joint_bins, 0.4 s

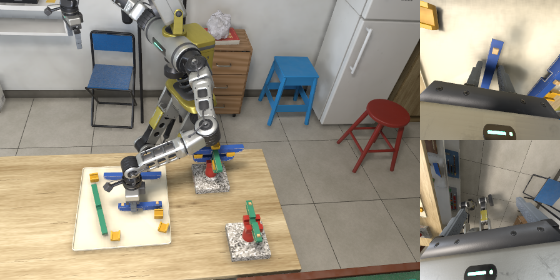R joints 133 57 -111 108 -64 98 -131, 387 -259 343, 0 0 -100, 0 -100 0, 110. L joints 64 67 -81 80 83 -73 -11, 441 449 33, 0 0 -100, -41 -91 0, 34. Torso joints 392. Base. Camera 751 1262 1204, -44 -58 -69, -84 53 10

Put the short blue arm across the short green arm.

128 128 128 128 128 128 128 255 128 128 128 128 128 128 128 0 128 128 128 128
